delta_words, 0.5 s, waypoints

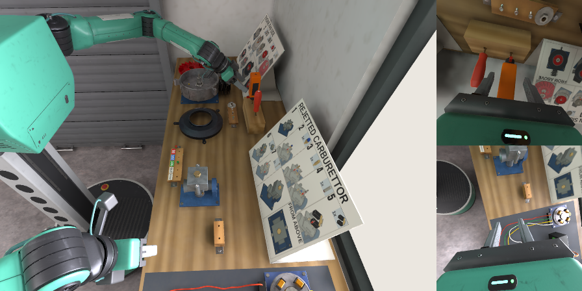R -168 531 160, 26 90 34, 96 -27 -1, 39. L 109 584 877, 71 71 5, -7 -1 100, 66. Base. Camera 764, 0 75 66, 100 0 0

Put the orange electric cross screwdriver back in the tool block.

R right 0 L left 33 up 23 near 2 tipaway 0 B500500500
